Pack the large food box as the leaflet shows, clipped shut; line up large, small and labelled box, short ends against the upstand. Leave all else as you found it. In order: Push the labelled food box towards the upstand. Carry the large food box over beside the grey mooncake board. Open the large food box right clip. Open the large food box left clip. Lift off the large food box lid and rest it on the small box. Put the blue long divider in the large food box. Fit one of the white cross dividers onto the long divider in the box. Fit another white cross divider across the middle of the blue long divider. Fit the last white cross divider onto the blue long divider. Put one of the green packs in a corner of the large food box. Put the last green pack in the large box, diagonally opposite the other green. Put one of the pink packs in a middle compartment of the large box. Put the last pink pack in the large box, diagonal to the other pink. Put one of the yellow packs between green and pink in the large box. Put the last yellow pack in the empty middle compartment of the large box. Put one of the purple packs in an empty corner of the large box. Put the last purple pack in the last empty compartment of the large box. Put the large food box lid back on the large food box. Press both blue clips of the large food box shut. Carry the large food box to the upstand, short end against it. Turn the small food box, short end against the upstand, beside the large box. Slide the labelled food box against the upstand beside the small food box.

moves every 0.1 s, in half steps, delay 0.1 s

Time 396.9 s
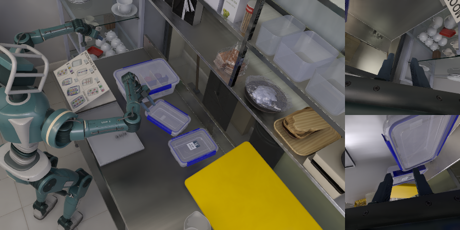C549 R515839548563572471559479578042e489800489 L423810662539574554413510549034e336780599

R561540455
R560538457502500501500
R558540458e506506458
R543542468e503506472
R526544480e501508485
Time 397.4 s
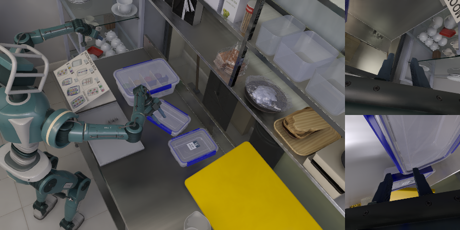C549 R531850536562573471560479578042e492803477 L423810662539574554413510549034e336780599

R510534494500498500500
R503520499
R500514500
R498514499
hold
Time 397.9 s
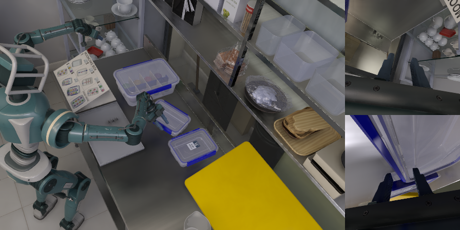C549 R535857534563572472559479578042e492805475 L423810662539574554413510549034e336780599

R500512500
R500512500498500504467
hold
hold
hold
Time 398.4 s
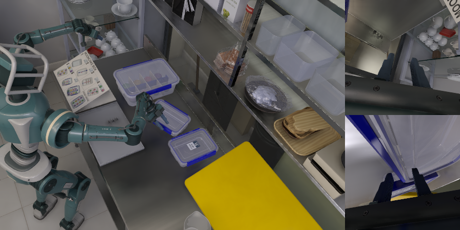C549 R535857534564572473559477577035e492805475 L423810662539574554413510549034e336780599

hold
hold
hold
hold
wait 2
R513508505498484504500e501488489
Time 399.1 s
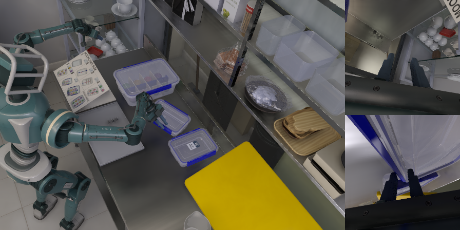C549 R535857534564572472559478578022e491805476 L423810662539574554413510549034e336780599

R527504514498470504500
R536504518499464502500
R536504523499464502500
R535504524499464502500
R534504526499462502500
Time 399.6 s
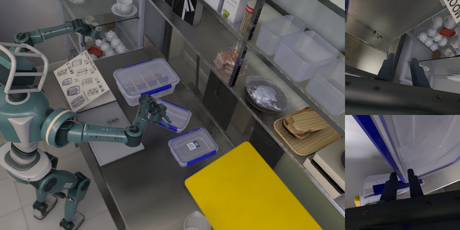C549 R542857538568573489536479591022e492803472 L423810662539574554413510549034e336779599

R533506528499462502500
R533506528502464501500
R533506532502464501500
R529506535499464502500
R528508537499464502500
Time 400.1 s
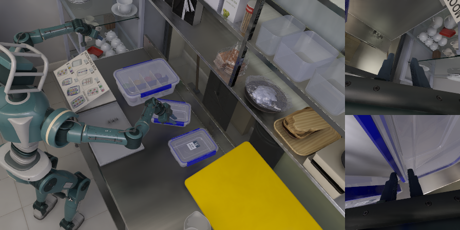C549 R551857546568572513504479598022e492802468 L423810662539574554413510549034e336779599

R526508540501462503500
R524508541501464503500
R523508543501464503500
R522508545499464502500e499498529
R521508547499464502500
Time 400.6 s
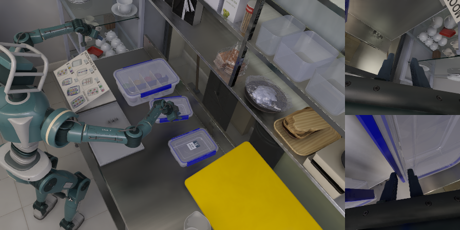C549 R558857556560572534472479594022e492803471 L423810662539574554413510549034e336779599

R524508546499468502500
R528508541501476503500
R525506531500486500500
R520506519500494500500
hold
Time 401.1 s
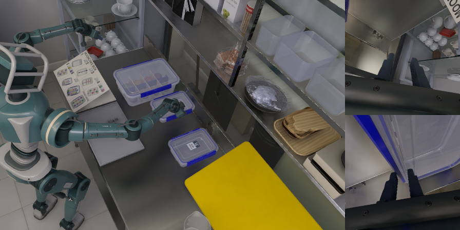C549 R564857565551573546451480585022e490804482 L423810662539574554413510549034e336779599

R510506507
hold
hold
R506506505
R504506505501502498512
hold
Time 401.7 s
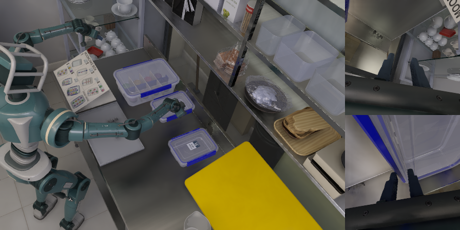C549 R564857565550573546452479585022e490804483 L423810662539574554413510549034e336779599

R503506504
hold
hold
hold
R499486502
R498466499499498502508
